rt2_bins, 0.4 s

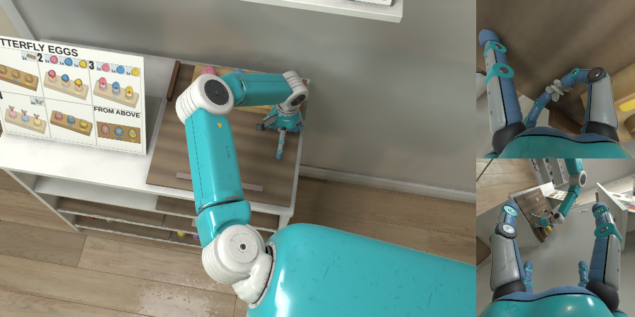R 426 -189 382, -9 95 -29, 90 20 38, 126, tips 0 -73 123, 72 0 123, 0 72 123, -72 0 123. L 507 250 10, -1 -1 -100, -9 100 -1, 23, tips 0 19 110, 92 0 112, 0 -18 110, -94 0 110. Base. Camera -126 234 1221, 39 9 -92, 26 -97 1

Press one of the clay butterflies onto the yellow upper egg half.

0 128 128 128 128 128 128 0 128 128 128 128 128 128 128 128 128 128 128 128 128 128 142 128 128 128 239 128 127 128 127 128 129 128 128 128 129 128 129 128 128 128
